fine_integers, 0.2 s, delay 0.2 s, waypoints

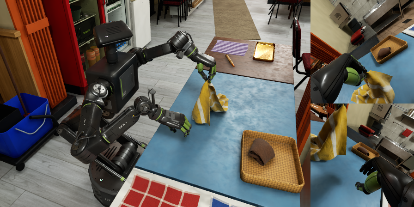R 482 -249 924, 18 26 -95, 95 21 24, 34, tips 15 22 124, 21 71 125, 4 71 125, -12 72 121, -27 74 109. L 549 -47 1080, 21 3 -98, -97 -9 -21, 0, tips 15 -40 123, 22 -52 126, 5 -45 124, -13 -47 122, -28 -49 109. Base. Camera 712 -1062 1661, -32 75 -58, 93 37 -3
48211,-24939,92428,-19024,-24245,-5000,3421,1532,2208,12422,2088,7129,12545,397,7128,12516,-1233,7212,12126,-2742,7358,10893,54921,-4722,108006,-22023,20031,-2027,0,1523,-4022,12290,2242,-5242,12633,488,-4459,12438,-1262,-4698,12182,-2791,-4912,10909,0,0,0

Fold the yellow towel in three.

51790,-22909,91422,-16951,-22807,-5560,4140,1532,1808,12422,2088,7529,12545,397,7528,12516,-1233,7612,12126,-2742,7758,10893,54896,-4677,108028,-22033,20020,-2025,0,2121,-7775,10080,1761,-2353,11104,490,-3526,11807,-1261,-4718,12180,-2775,-4999,10908,-30,9,8
